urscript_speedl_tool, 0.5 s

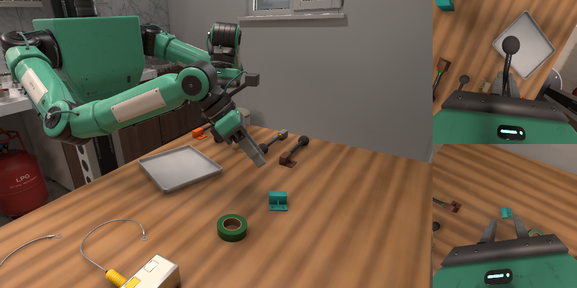R 81 284 534, 60 79 -14, -7 -12 -99, 39. L -10 253 769, -16 95 -28, -94 -7 33, 11. Camera 405, -2 42 91, 100 4 0

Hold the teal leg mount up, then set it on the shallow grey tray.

speedl(in_tool([-0.018, -0.007, 0.070, 0.00, -0.06, -0.10]), a=5) # right
rq_move(165) # right
speedl(in_tool([-0.032, -0.034, -0.032, 0.02, 0.03, -0.26]), a=5) # left
rq_move(255) # left
